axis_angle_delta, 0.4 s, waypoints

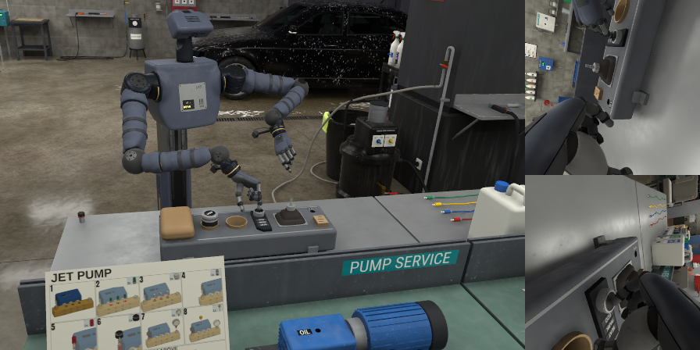R 600 -17 149, 56 -17 -81, 11 98 -13, 33, tips 15 13 124, 14 80 125, 7 43 74, -10 40 66, -22 39 60. L 451 275 200, 36 40 -84, -74 67 0, 41, tips 15 -8 124, 15 -85 126, 6 -44 74, -10 -40 66, -22 -39 59. Base. Camera 1794 -837 914, -74 54 -40, 57 82 4

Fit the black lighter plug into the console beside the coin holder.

right position: 0.1 0.2 10.1; rotation: 0.53 -0.19 -0.83 7.6; gripper: 3.4; thumb: 0.0 0.0 0.0; index: 0.1 0.2 0.0; middle: 0.0 0.0 0.0; ring: 0.0 0.0 0.0; little: 0.0 0.0 0.0
left position: 0.3 -9.0 3.0; rotation: -0.01 0.00 -1.00 12.8; gripper: 3.2; thumb: 0.0 -0.5 0.0; index: 0.0 0.7 0.0; middle: 0.0 0.0 0.0; ring: 0.0 0.0 0.0; little: 0.1 0.0 0.0
base: 0.0 0.0 0.0
